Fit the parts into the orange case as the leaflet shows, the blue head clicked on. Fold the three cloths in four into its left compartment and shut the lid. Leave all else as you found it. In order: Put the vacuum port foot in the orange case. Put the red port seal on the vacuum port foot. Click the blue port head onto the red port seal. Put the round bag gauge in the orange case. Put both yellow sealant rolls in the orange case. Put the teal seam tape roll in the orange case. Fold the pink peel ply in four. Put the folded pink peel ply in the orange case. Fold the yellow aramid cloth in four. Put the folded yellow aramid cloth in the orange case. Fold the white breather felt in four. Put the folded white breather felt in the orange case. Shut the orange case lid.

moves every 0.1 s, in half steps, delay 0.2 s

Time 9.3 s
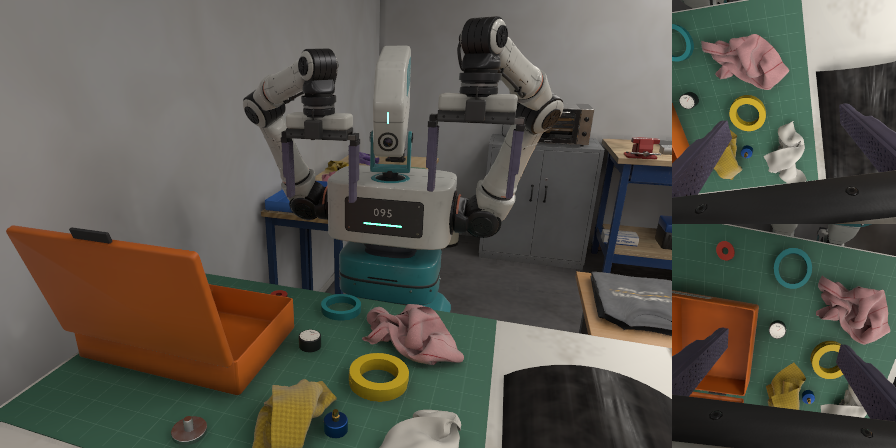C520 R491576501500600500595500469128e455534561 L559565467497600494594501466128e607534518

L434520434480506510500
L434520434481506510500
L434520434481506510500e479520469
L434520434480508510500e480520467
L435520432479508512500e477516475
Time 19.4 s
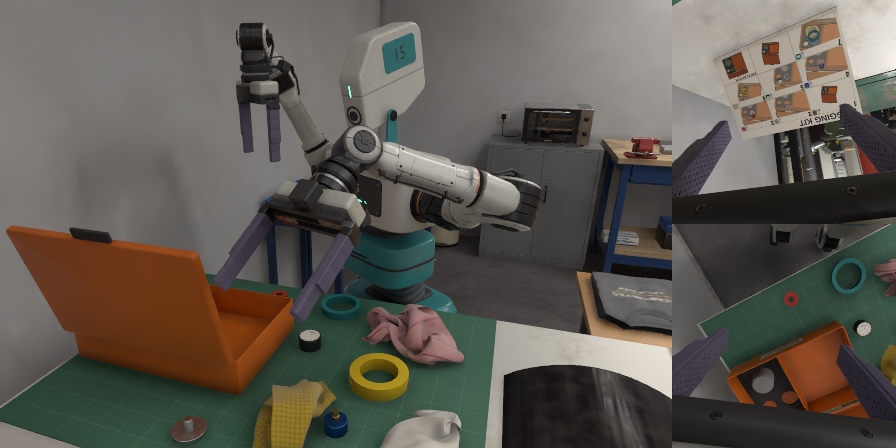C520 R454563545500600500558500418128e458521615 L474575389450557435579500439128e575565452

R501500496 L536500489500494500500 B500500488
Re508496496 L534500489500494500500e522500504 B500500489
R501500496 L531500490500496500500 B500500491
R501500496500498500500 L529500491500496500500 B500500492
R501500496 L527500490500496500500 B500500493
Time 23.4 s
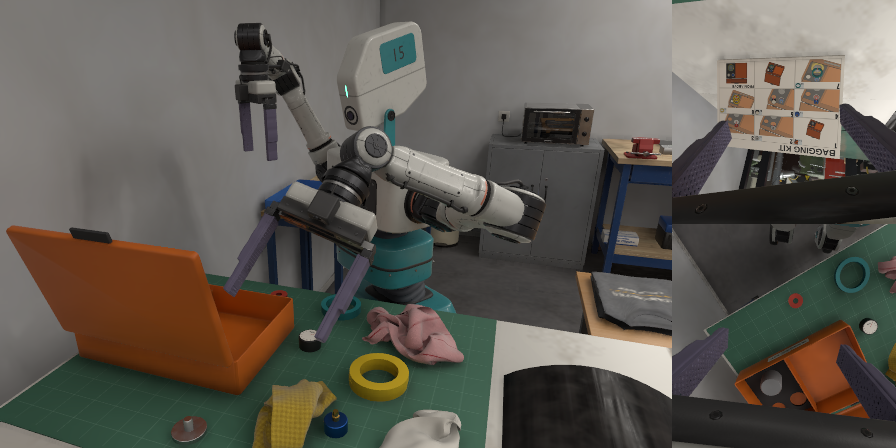C520 R452563548500600500554500416128e461521618 L479582390453567443587528460128e575569449

L495520509524486515500
L495520509523486512500
L494522511523486512500
L492522510525486513500
L492520510525486513500
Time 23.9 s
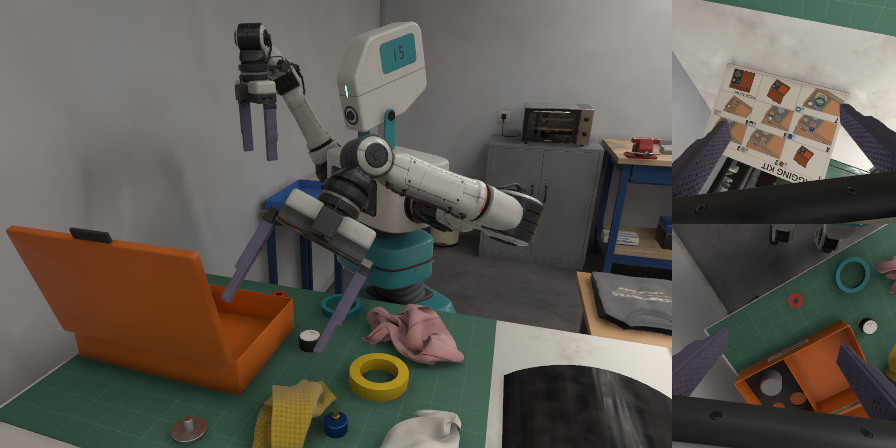C520 R452563548500600500554500416128e461521618 L477587393451573453587546481128e574570449

L490522509523488512500
L490522509523488514500
L490522509523486514500
L490522509525486513500
L490522509525486513497
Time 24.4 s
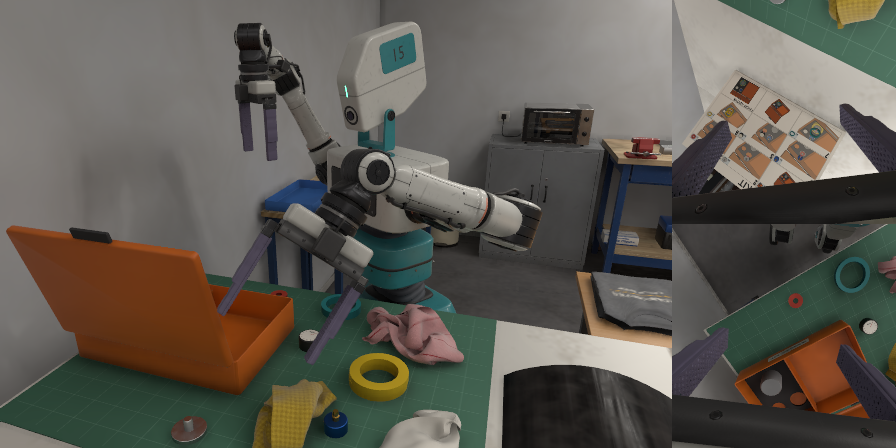C520 R452563548500600500554500416128e461521618 L475593395446576463581559504128e574572448

L488522509524484511500e498502499
L488522509523484508491e494496500
L488522509524484504500
L490526509525484502494
L488528511525482500500
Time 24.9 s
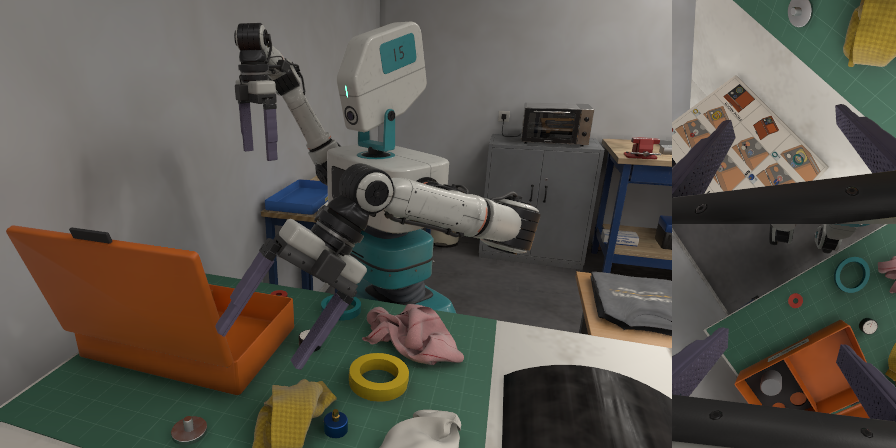C520 R452563548500600500554500416128e461521618 L472600398444578473572562530119e573573448

L487526512525482500495
L485526512525482500500
L483526513525482502494
L483528513525482502500
L481528512525484502494
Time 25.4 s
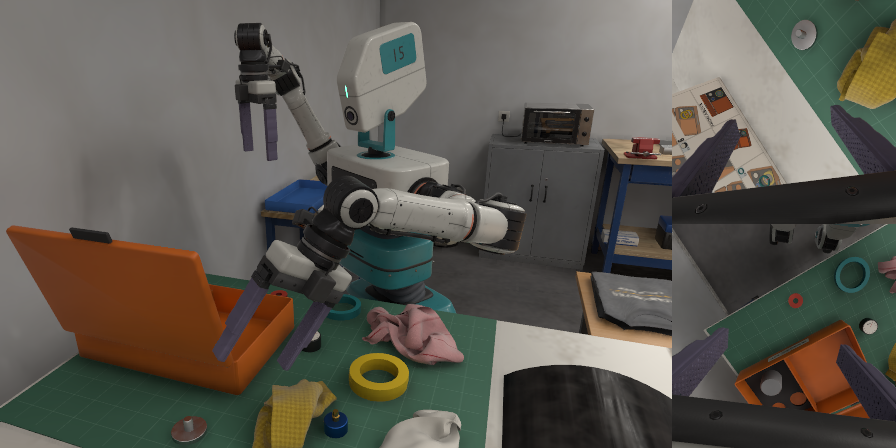C520 R452563548500600500554500416128e461521618 L468607401447583484564552556102e567573447

L480528514525484500500
L479528516525482500494
L478530515523482502500
L478530515523482502494
L478530515525482502500
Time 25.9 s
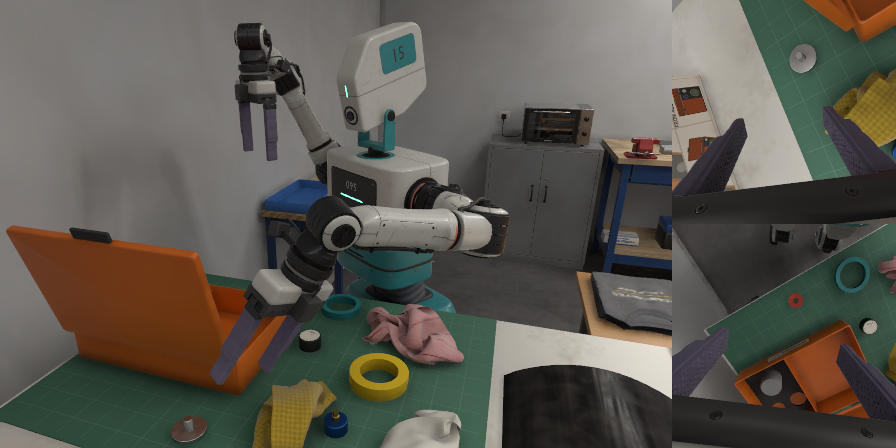C520 R452563548500600500554500416128e461521618 L463615405448585495552536577090e561574447

L476528515525482502495
L474530514525482500500
L473530516525482500494
L473530518525482502500
L475530517523484502497
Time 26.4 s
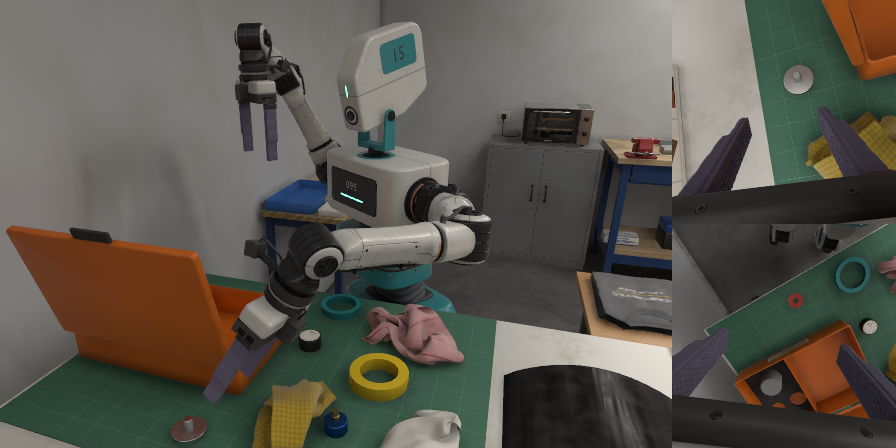C520 R452563548500600500554500416128e461521618 L456623409447584506537516591073e554577447

L481524512518488502500
L487516508512490502500
L492508504506494500500
hold
hold
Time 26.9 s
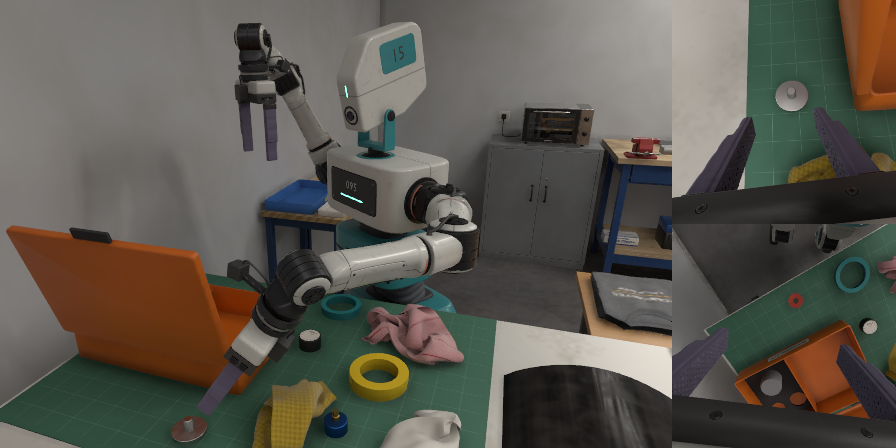C520 R452563548500600500554500416128e461521618 L451630413444582514525500597070e549581447

hold
L492508506499504502496
L481518510501506503487
L471528515501508503500
L464536517501510504479
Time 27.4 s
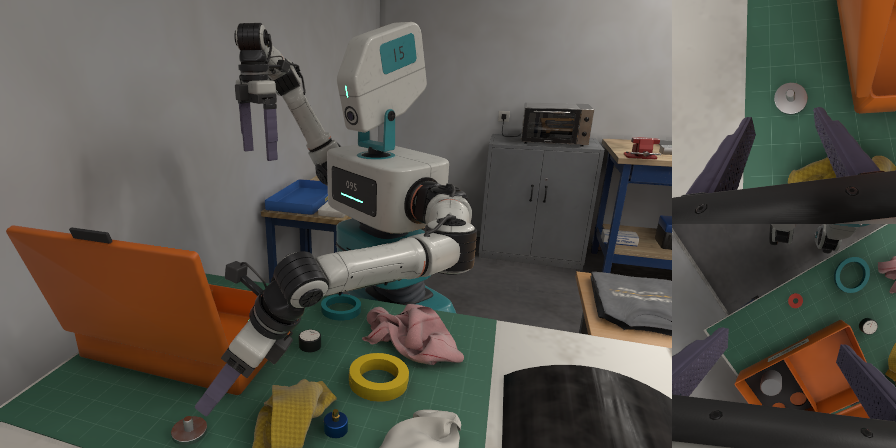C520 R452563548500600500554500416128e461521618 L449631413444582515527500596070e548582447

L464540519501510504500
L466540520503510503488
L466540518501510503500
L468542514501510504500
L468544512
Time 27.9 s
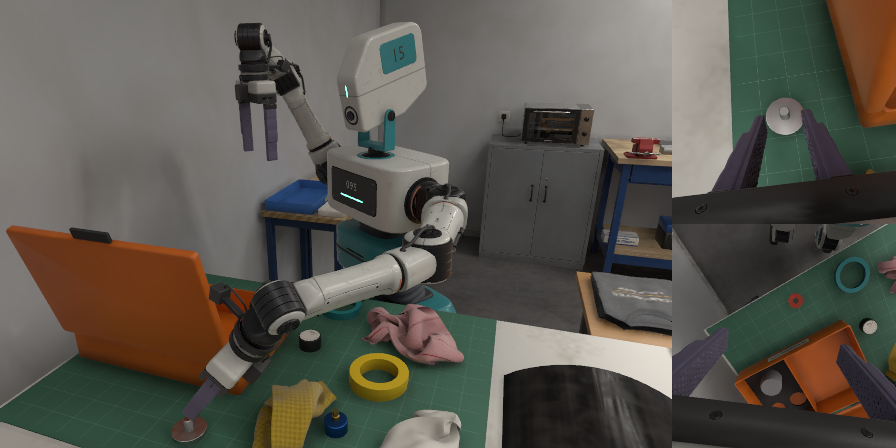C520 R452563548500600500554500416128e461521618 L440641418444580522535499593042e539587449

L471544511
L476534508
L483524505
L493512502
hold
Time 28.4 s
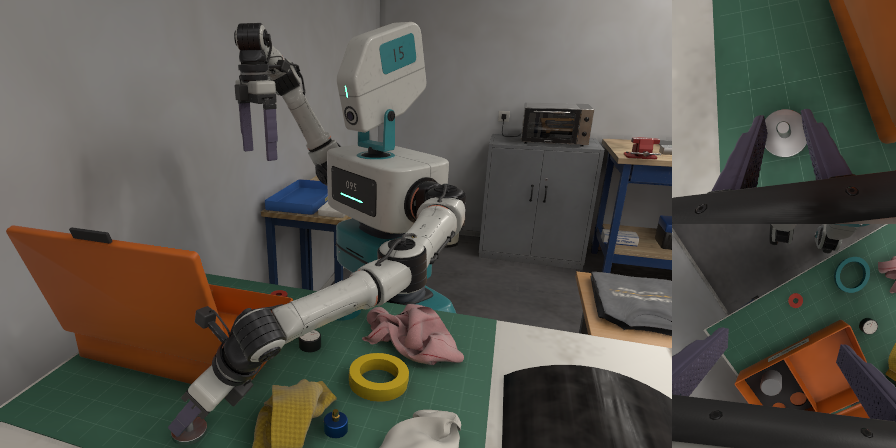C520 R452563548500600500554500416128e461521618 L432652421443578524539500592042e529594453

hold
L500500500500500500460
hold
hold
L500500500
hold
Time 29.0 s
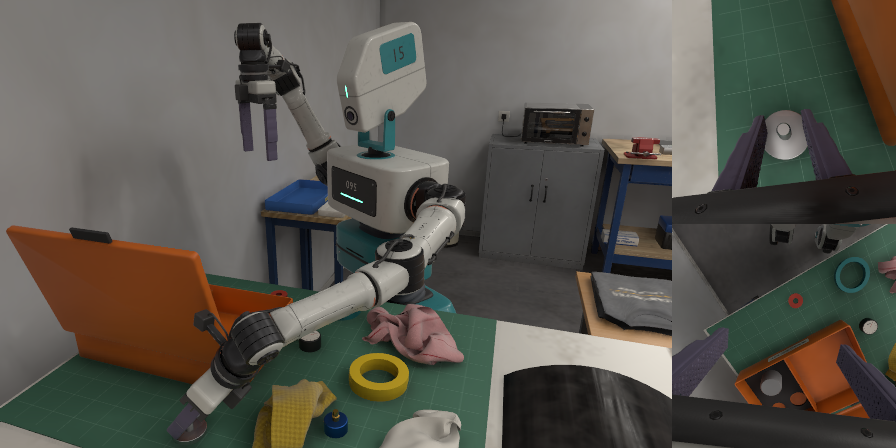C520 R452563548500600500554500416128e461521618 L432653422443578524539500592036e528594453

hold
hold
hold
L505480498
L515458495
L530440487500496500500
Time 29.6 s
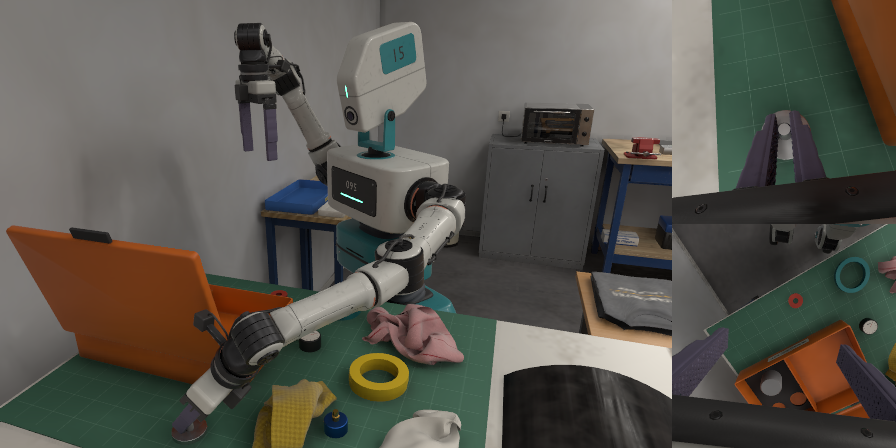C520 R452563548500600500554500416128e461521618 L432653422443579524539500592015e528594453

L547434481500494500500e563462478
L566436475500492500500e576458476
Re500500500 L580442471500490500500e586468477
L583448474503490499500
L574450482502488501500
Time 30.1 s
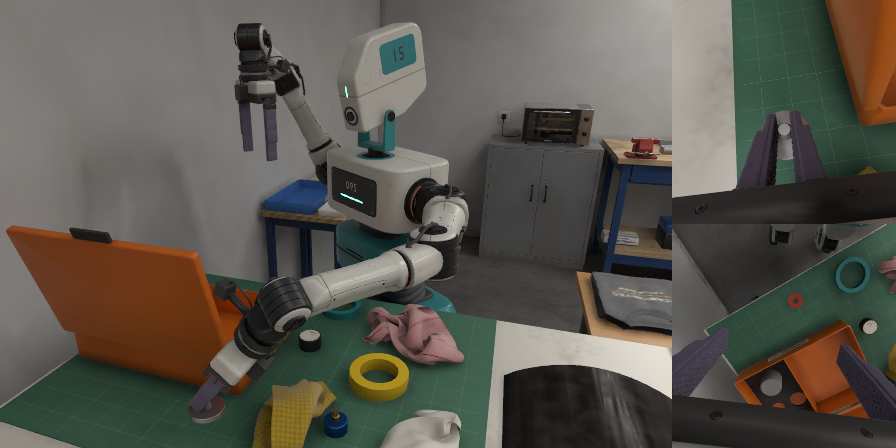C520 R452563548501600500554500416128e461521618 L444636416442579520533501594015e541586448

L553460500500486500500
L534464518500482500500
L530466540501476498500
L534468559500472500500
L540472573502472501500
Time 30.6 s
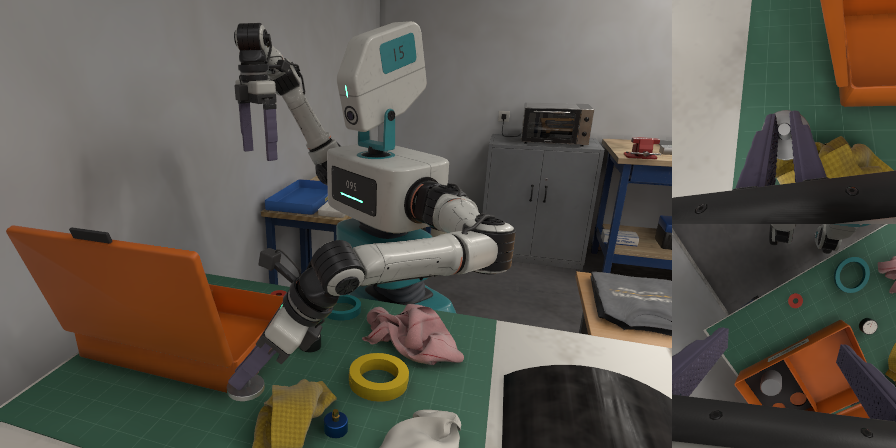C520 R452563548501600500554500416128e461521618 L460625416439579511518501598015e564581446

L544476581502472501500
L540484578503470499500
L533492569503472499500
L517496561503474499500
L498500559503476499500
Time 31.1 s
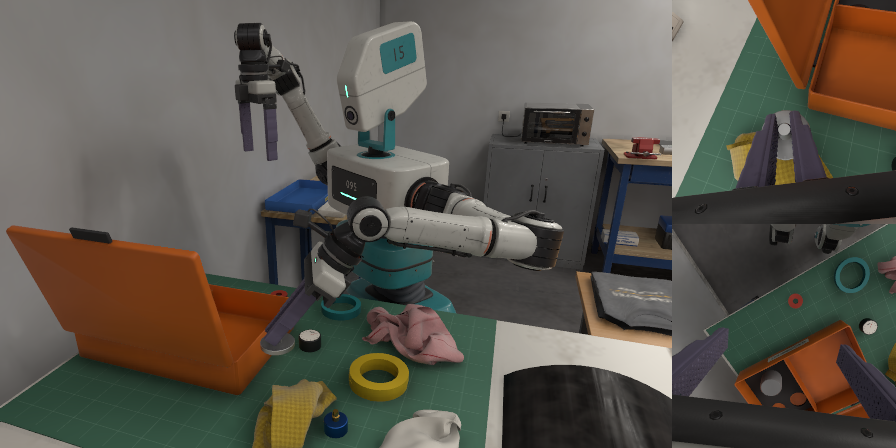C520 R452563548501600500554500416128e461521618 L471618436438578493490501599015e585581449

L477500564501478498500
L460500571500478500500e440466490
L446500576500476500500e417452490
L435500577500476500500e391448496
L428502572502478501500e377448507
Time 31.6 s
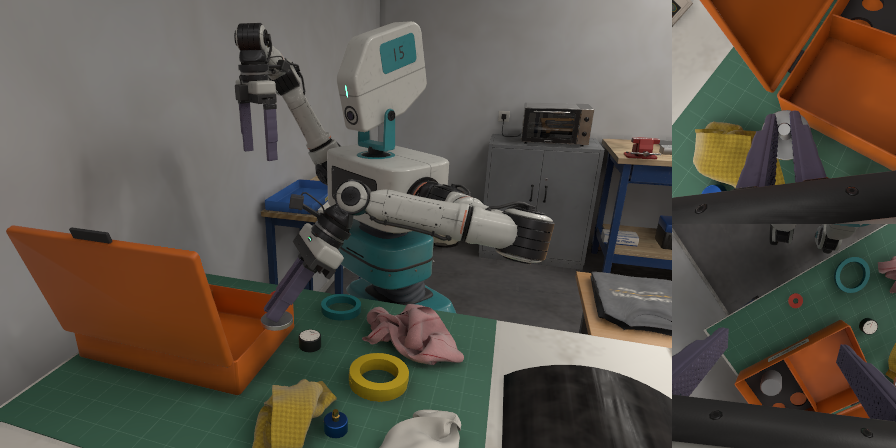C520 R452563548500600500554500416128e461521618 L466618454441578479467501595015e580578448

L422500566502478501500e373454517
L423500556502478501500
L426500548499478502500
L426502542499482502500
L427504538499484502500
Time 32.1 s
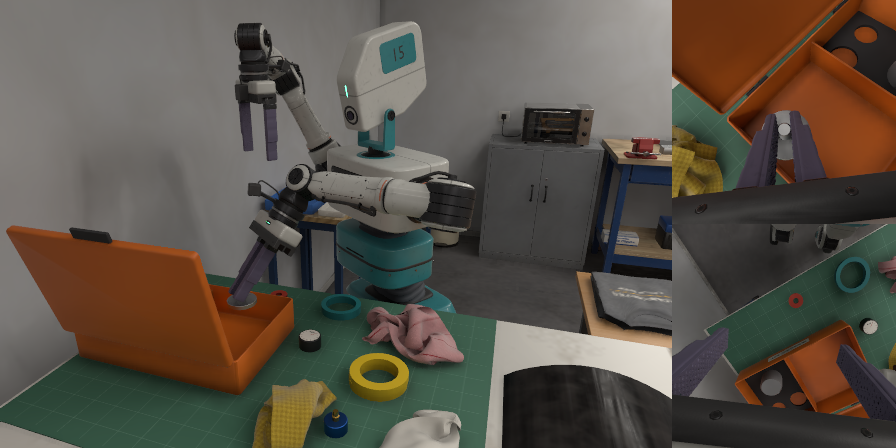C520 R452563548500600500554500416128e461521618 L446618472448579468448500585015e547565451

L426508535499484502500
L426510535499484502500
L424512535500486500500e417500562
L422512534500486500500e421504568
L422514534501484503500e424512571
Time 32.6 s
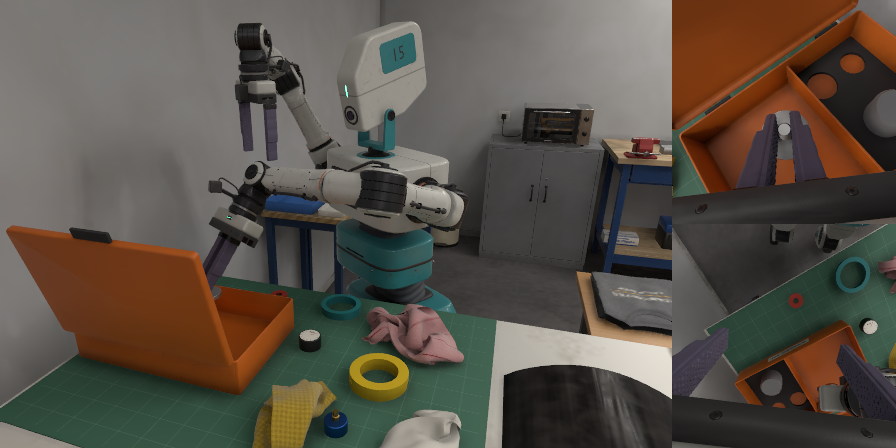C520 R452563548500600500554500416128e461521618 L425620482454579459434501575015e520562464

L425516531499486502500
L439512523499490502500
L457510514499492502500
L479504505
hold
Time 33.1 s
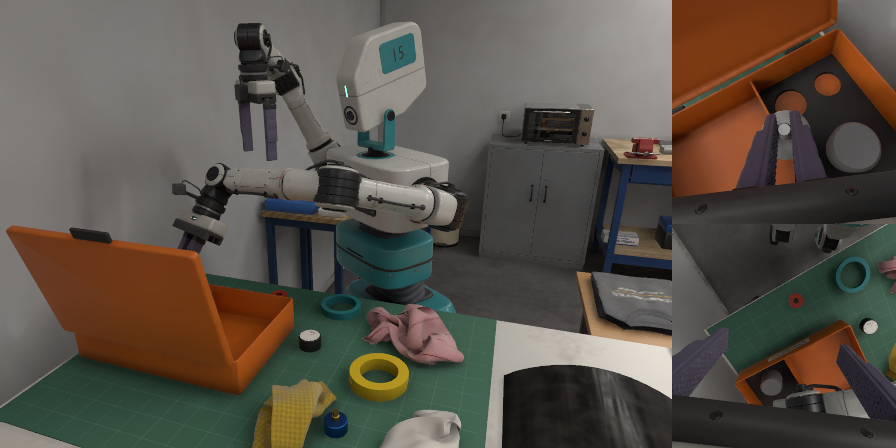C520 R452563548500600500554500416128e461521618 L406624490460579454425500566015e500566484

L501498498
hold
L498500499
L488502492500498500500
L479506482
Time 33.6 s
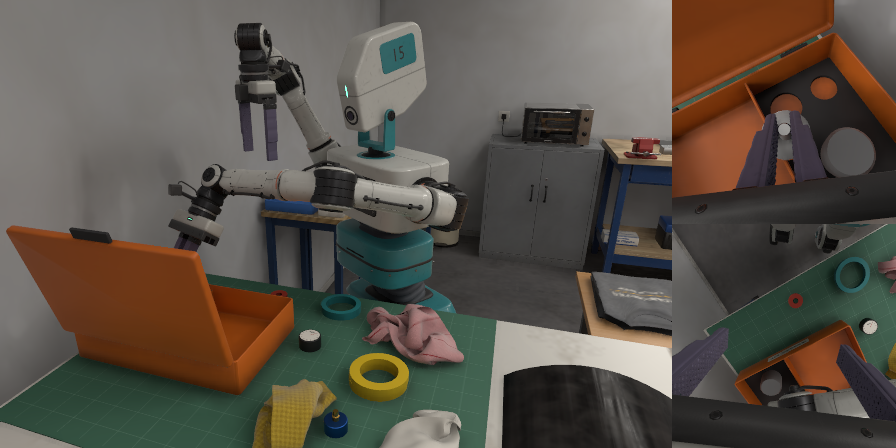C520 R452563548500600500554500416128e461521618 L405624491459578453424500566015e498567486

L471512475500496500500
L466516471499494502500
L468520472499496502500
L472524471499496502500
L480530472
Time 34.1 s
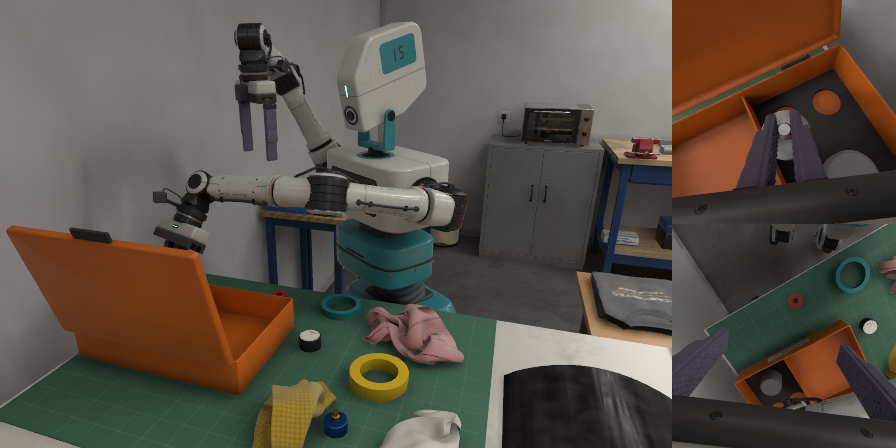C520 R452563548500600500554500416128e461521618 L398628485462579452422500562015e494571491

L486536474500498500500
L487542476500498500500
L490548481
L494548487499498502500
L498546493
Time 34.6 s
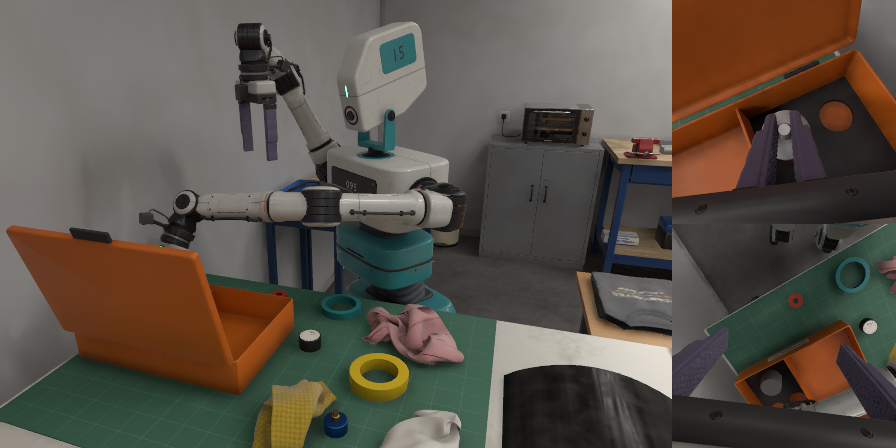C520 R452563548500600500554500416128e461521618 L393638478463579451420500560015e491579494

L499536497
L498524499
L500512500
L502504501
hold
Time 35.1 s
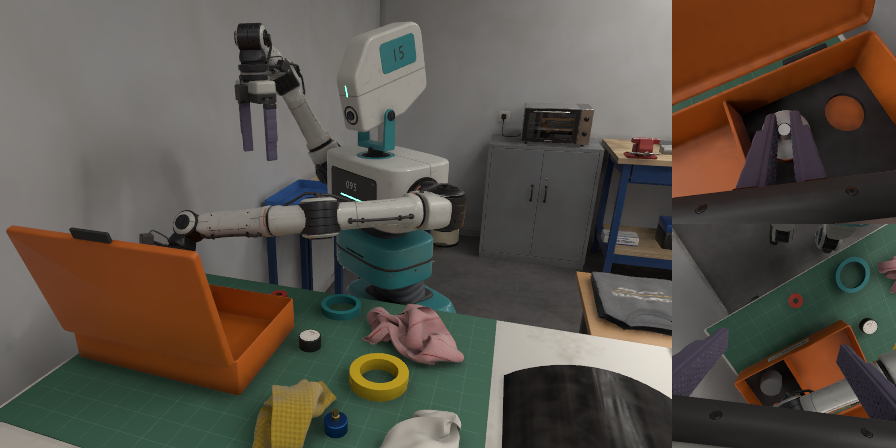C520 R452563548500600500554500416128e461521618 L392648476463578450420500560015e490585495

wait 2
L500502500
L500506500
L500510500
L500510500
L500508500501500498500
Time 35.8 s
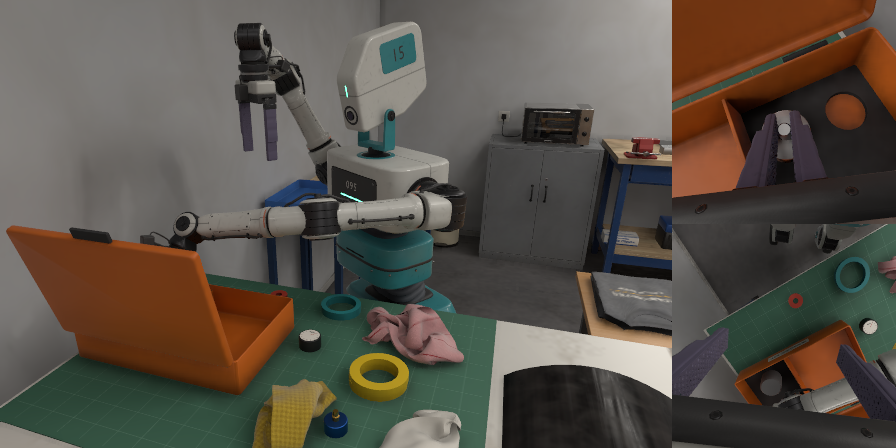C520 R452563548500600500554500416128e461521618 L392648476463578450420500560015e490585495

L500508500
L500510500
L500510500
L499508502
L500510500
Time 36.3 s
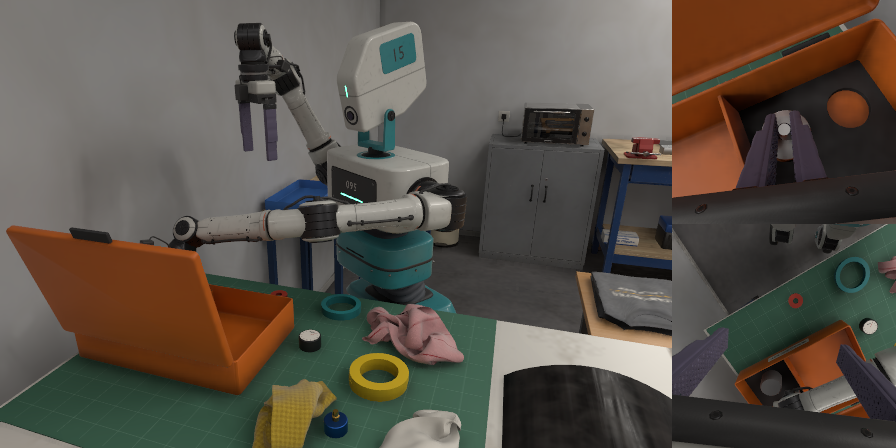C520 R452563548500600500554500416128e461521618 L392651476463579451420500560015e490587495

hold
L500500500
hold
L500502500500500500500
hold
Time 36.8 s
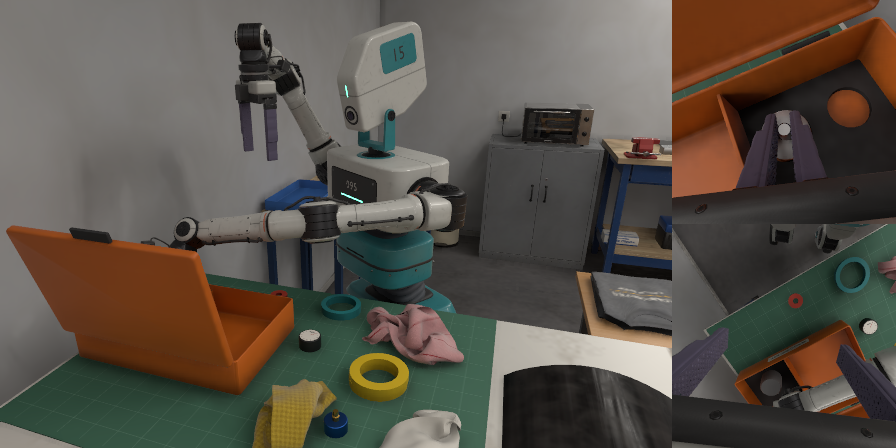C520 R452563548500600500554500416128e461521618 L392651476463579450420500560015e490587495

hold
hold
L500502500501500498511
hold
hold
hold
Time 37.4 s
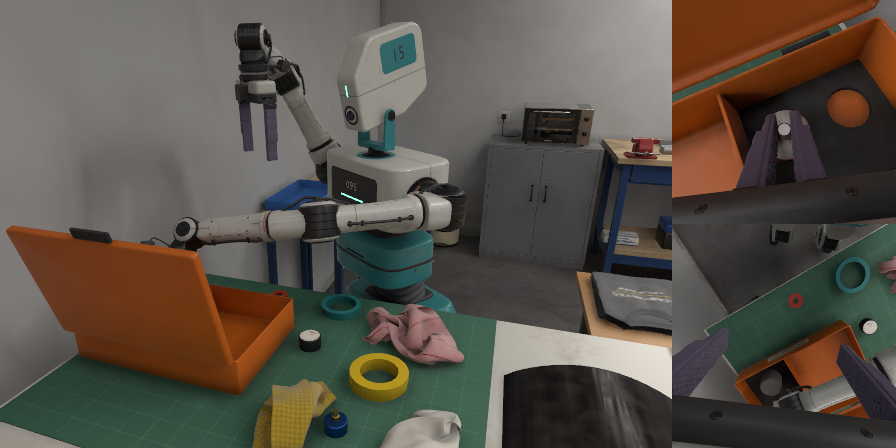C520 R452563548500600500554500416128e461521618 L392651476463579450420500560015e490587495

hold
hold
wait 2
L501486504
L504468508499500502508
L509452512
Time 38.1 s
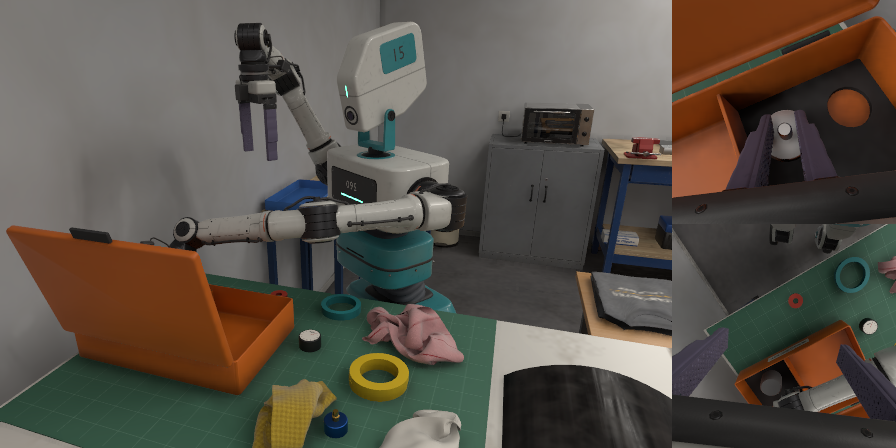C520 R452563548500600500554500416128e461521618 L392651476463579450420500560026e490587495

L514446515500500500523
L516444521
L521446524500500500514
L527450526
L530452530500500500507
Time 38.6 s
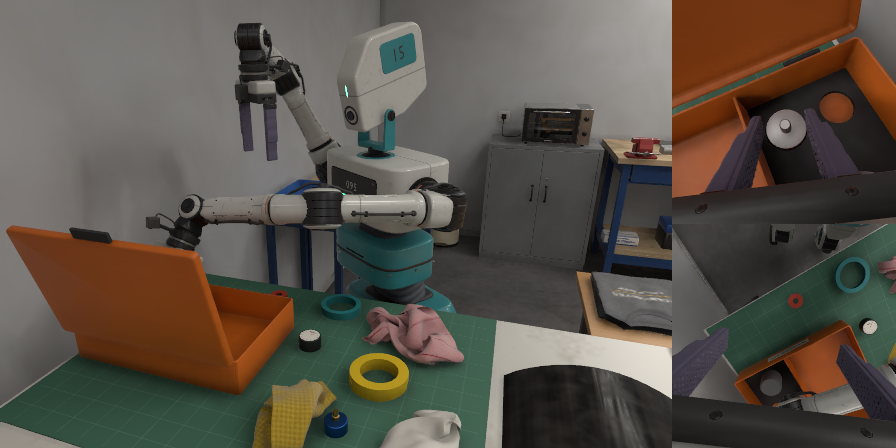C520 R452563548500600500554500416128e461521618 L395638481462578450420500560059e492579492

L525464526
L517478519
L509490510
hold
hold
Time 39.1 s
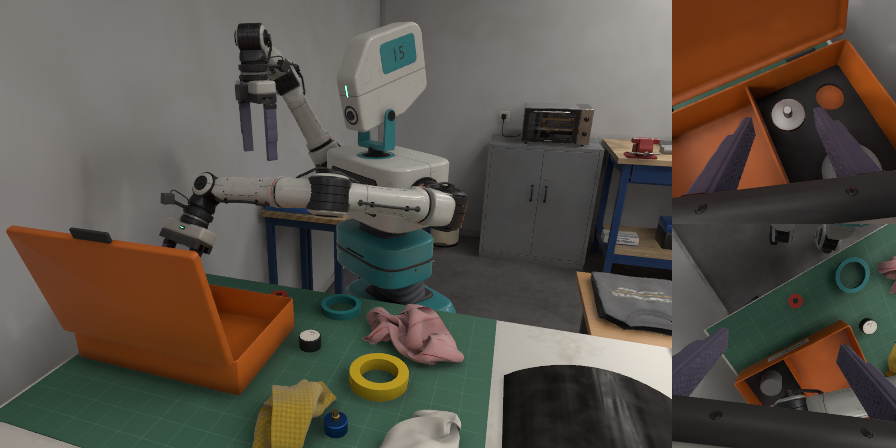C520 R452563548500600500554500416128e461521618 L402628487462578450420499560070e495571489

hold
R503510499500508500500 L509490499503502497503
R503524497500516500494 L520478497504504495506
R505536498498522499500 L534468495505506491500
R506542496499528497490 L541464498506506489511
R506544496499532497500e482508509 L546462497508506488500
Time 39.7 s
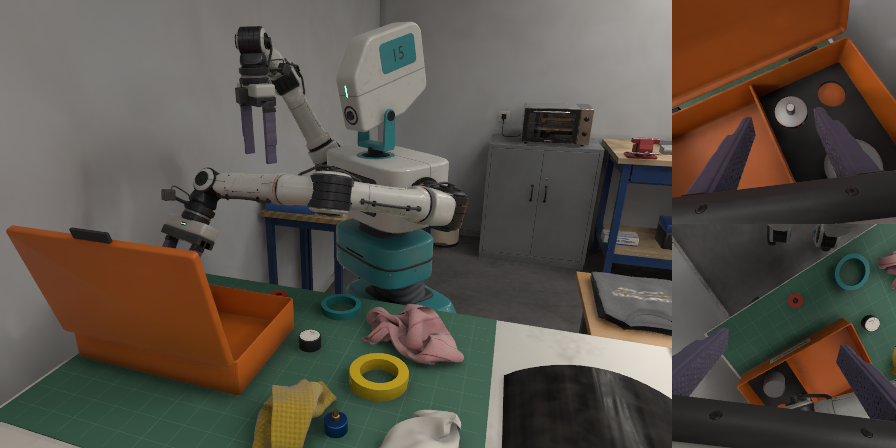C520 R453565548500600500549500413128e461521619 L404625487463579452421500561070e497569487

R506546494499532497496e474514508 L548464496508508488504
R505548493498532499500e475514506 L548464496508508488500
R506548496498532499496e479512505 L552464497508508488504
R506548496499530497500e485510505 L554464498507508487500
R506546496499530497496e484510503 L556468498507508487504
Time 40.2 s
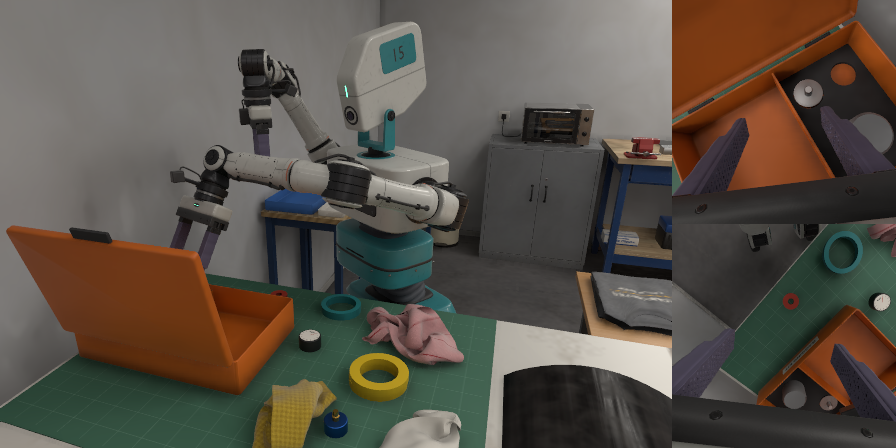C520 R454578546501600498522498402114e457523622 L417615486468586460426504567085e505562479

R506548496500532500500e478512501 L556470497508506488500
R506548496498532499496e478514501 L558472497508506488505
R506548496499530497500 L560474498508508488500
R503548497499530497496 L562476499507508487504
R504548495498532499500 L563476497507508487500
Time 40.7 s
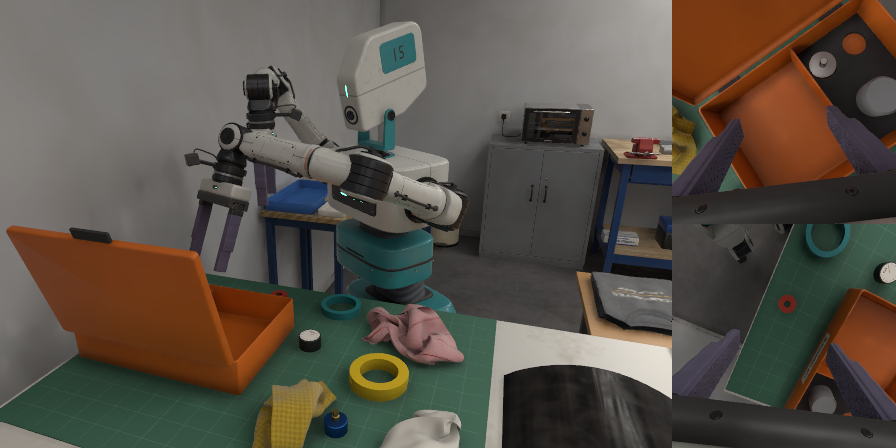C520 R456591545502600497492497400102e452526622 L432606485475591468432506573098e514557471

R503550497498532499497 L565478497508508488504
R505550498501530498500 L566480498510508491500
R505550498501530498496e484512492 L568480499510508491504e548486479
R504548495499532497500e484512492 L570480499510508491500e553478483
R503548497499532497497e494504492 L572482500510508491504e556478486
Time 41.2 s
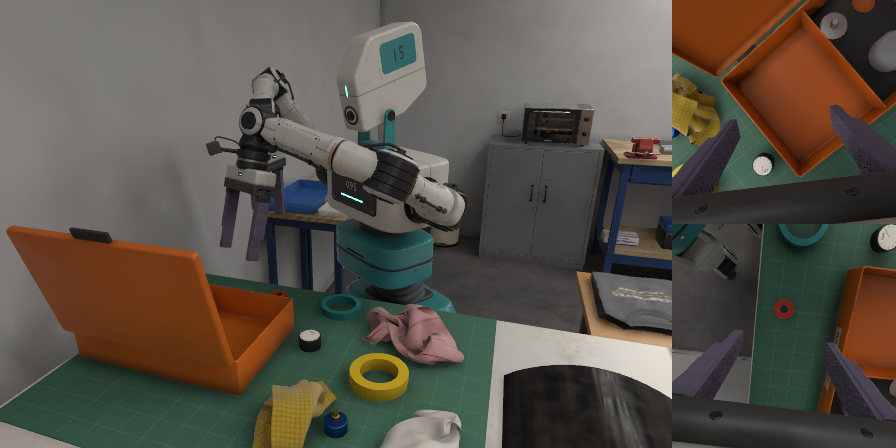C520 R457605544502600496462497407095e451527621 L450600485482596477439507579106e525555464

R505550498499530497500e501500490 L576482501510508489500e556486486
R505552498499530497496e503500486 L580482501510508489504e556490486
R503552497499532497500 L580484501508508490500e560490487
R503550497499532497496e495506483 L582486501508508490504e565488491
R503550497499530497500 L584486502510508489500e563496490
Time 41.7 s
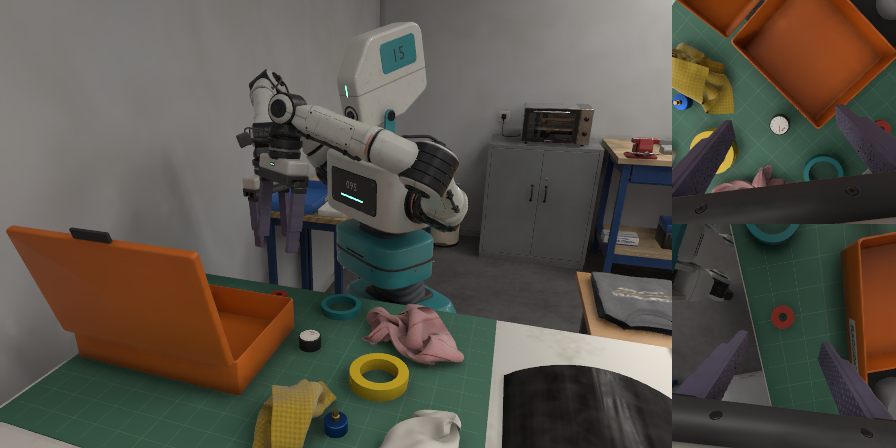C520 R458619543503600495436498423084e449528618 L470595485488598487446505584118e541551459

R503552497499530497497 L586486503510510489504e563502490
R503552497499530497500e493508478 L588488503510510491500e561508490
R503548497499530497500e484516479 L588490503510508491500e560508492
R503540499501524498500e489512483 L570494501507506492500e548508496
R500528500500516500500 L546496501505504493500
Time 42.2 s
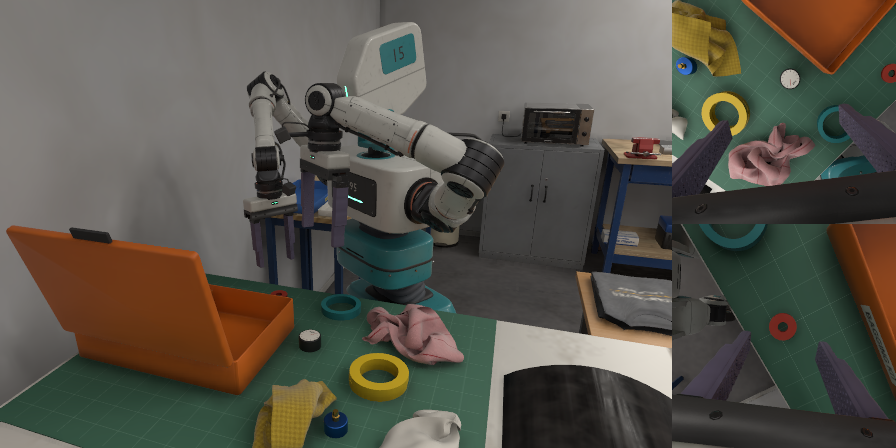C520 R459634542504600493416499445077e448530613 L494591485496600496454501589126e560551456

R500514500500508500500 L523498500
hold
L500500500
hold
R500500500500500500496
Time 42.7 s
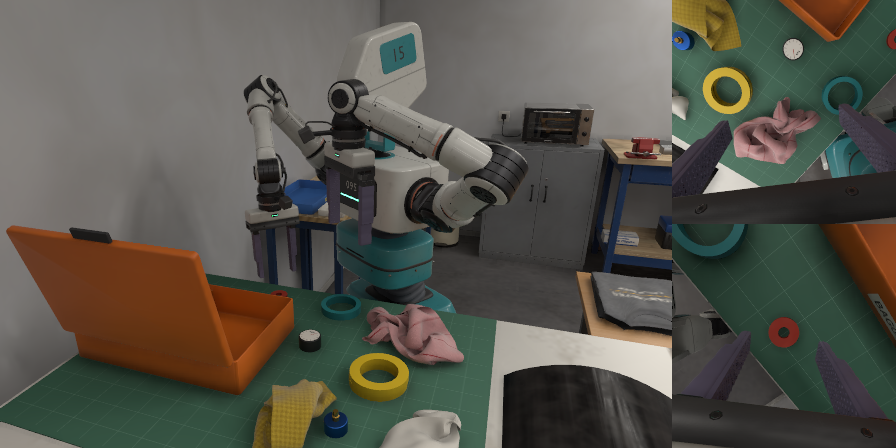C520 R459640542504600493410500457077e447532609 L505590485500600500457500590126e567552455

R500510500
R501522498498500499491
R501532498
R501540498500500500496
R501544498
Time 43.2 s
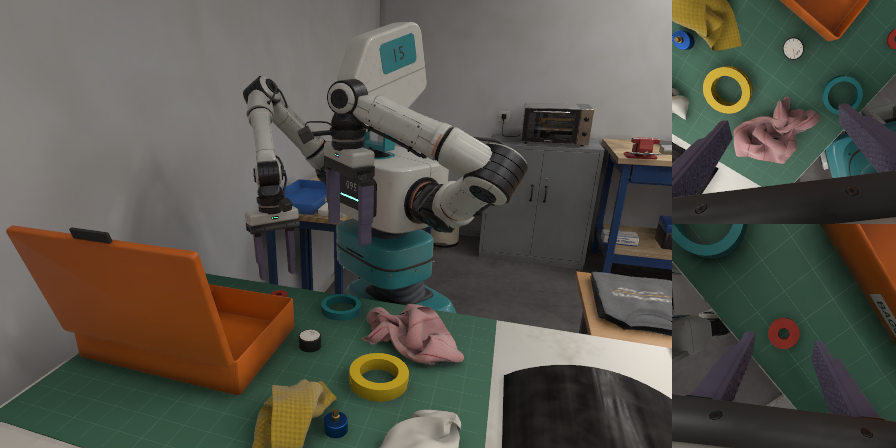C520 R460642542504600492410500457068e446533608 L505590485500600500457500590126e567552455

R501542498
R501534498
R500522500
R500510500
R502504501499500502497
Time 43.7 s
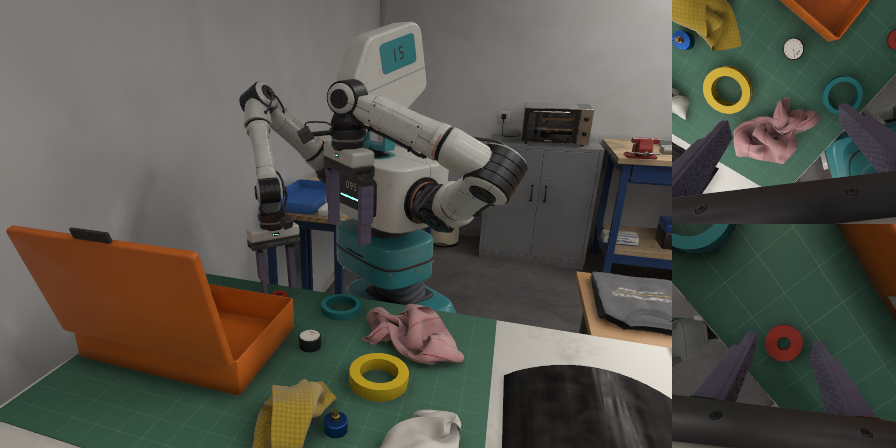C520 R460653542504600492410500457064e445536602 L505590485500600500457500590126e567552455

R500500500499500502497
hold
R500500500
hold
hold
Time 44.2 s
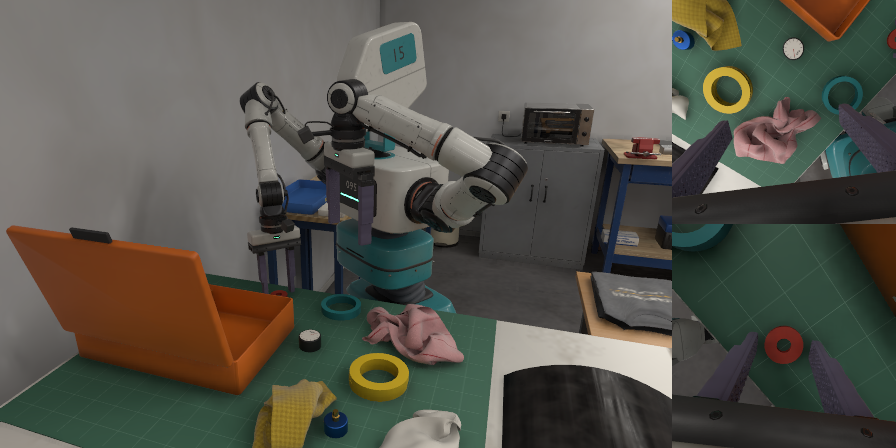C520 R460655542503600492410499457061e446536601 L505590485500600500457500590126e567552455

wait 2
R500504500
R500506500
R500506500
R500506500
R500506500501500498500
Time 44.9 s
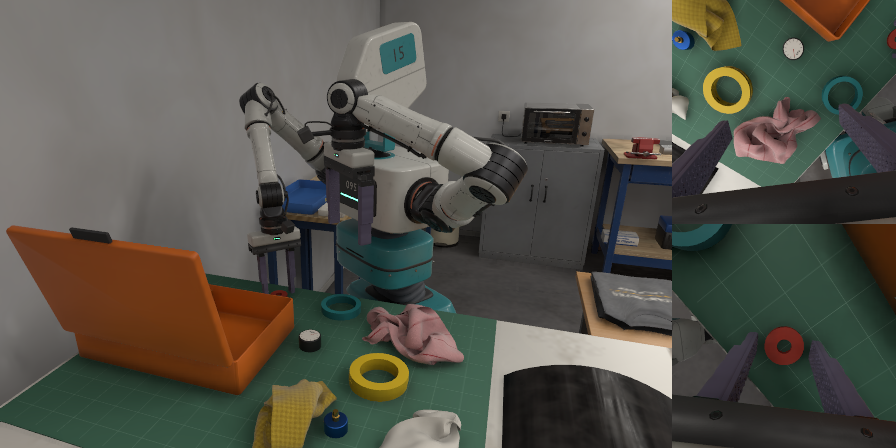C520 R460656542503600492410500457061e445536600 L505590485500600500457500590126e567552455

R500506500
R498504499
R500506500
R500508500
R500500500
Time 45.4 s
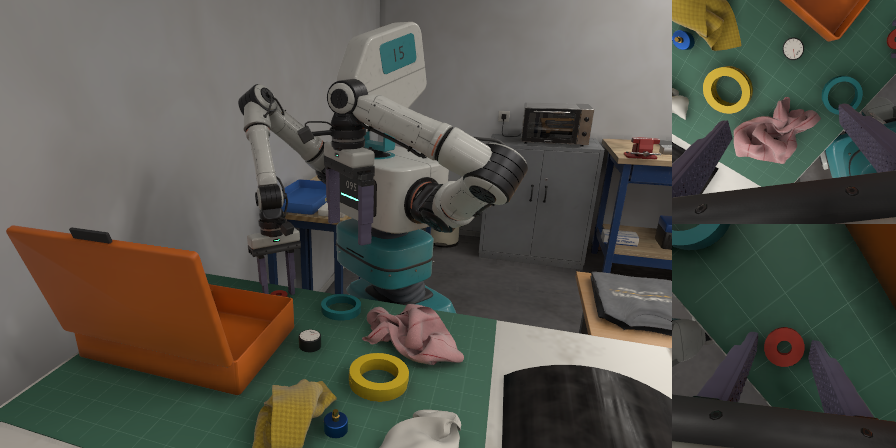C520 R460657542504600492410500457060e445537600 L505590485500600500457500590126e567552455

hold
hold
R500500500
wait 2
R500500500500500500460
R500500500500500500460
